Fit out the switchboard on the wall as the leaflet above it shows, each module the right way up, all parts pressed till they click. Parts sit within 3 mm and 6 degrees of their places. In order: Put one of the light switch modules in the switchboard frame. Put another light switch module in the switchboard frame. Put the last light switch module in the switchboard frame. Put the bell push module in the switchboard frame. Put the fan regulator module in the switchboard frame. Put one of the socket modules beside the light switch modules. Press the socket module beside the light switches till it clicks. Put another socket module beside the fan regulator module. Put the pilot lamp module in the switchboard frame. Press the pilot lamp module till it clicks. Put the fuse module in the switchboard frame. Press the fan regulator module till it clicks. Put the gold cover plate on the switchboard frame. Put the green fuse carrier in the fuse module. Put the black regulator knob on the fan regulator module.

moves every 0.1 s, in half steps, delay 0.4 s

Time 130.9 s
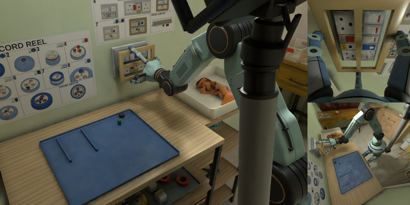C532 R487615517444500583541413528142t500410642i578545642m425542644e553553413

Rt501517506
Rt501517506
Rt501517506
Rt501517506m510494504
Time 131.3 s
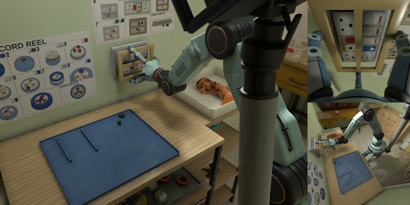C532 R486615517443500583541413528142t500409642i578544642m425542644e552554413

Rt501517506
Rt501517506m509494504
Rt502517506i483484508
R501500502t502517506
R500500504498500501500t502517506
R498500508497498502500t502517506
R496500509t502517506
R492500510t502517506
R491500512t502517506m508494504
R491500512t502517506
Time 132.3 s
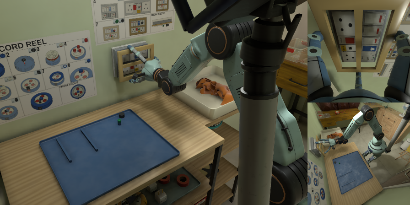C532 R486615518443500582541414528142t500410642i578545642m425542644e552554413

R493500511t502517506
R494500509t502517507
R494500506t502517507
R494500506t502517506
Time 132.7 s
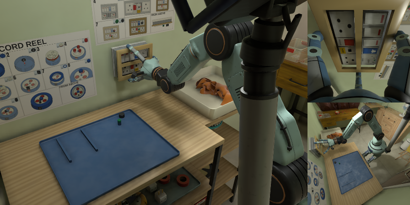C532 R485615521443500582542414529142t500410642i578545642m425542644e552555415

Rt502517506
Rt502517506
Rt502517506
Rt502517506
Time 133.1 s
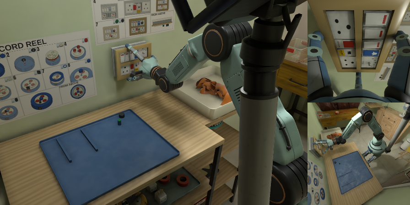C532 R483615522443500582542414529142t500410642i578545642m425542644e551556416

Rt502517506m508494503
Rt502517506
Rt502517506
R496498505t502517506
R493500511t502517506
R491500512t502517506
R491498512t502517506m507494504
R487500517t502517506
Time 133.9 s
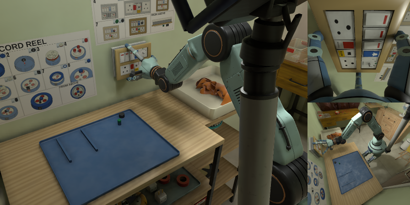C532 R483615523443500582542414529142t500410642i578545642m425542643e551557416

R486500520t502518507
R485500521t500513505i480489508m518491507
R486500520
hold
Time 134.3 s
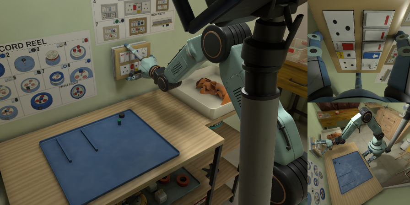C532 R482615524442500582541414529142t500410641i578545642m425542643e550558417

hold
hold
hold
hold
